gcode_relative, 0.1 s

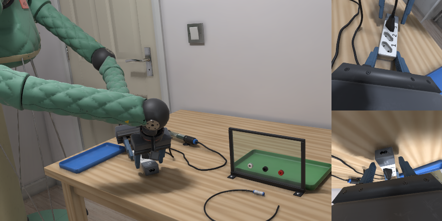R 566 -704 35, -10 50 -86, -98 -19 1, 64. L 543 -580 17, 15 -82 -55, -98 -18 0, 45. Camera 501 -1774 494, 12 96 -27, 98 -15 -10

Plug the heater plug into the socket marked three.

T1 G91 G1 X-0.1 Y-0.4 Z-2.9
T2 G91 G1 X0.0 Y0.0 Z0.0 A0.0 B0.0 C0.0 S34.6
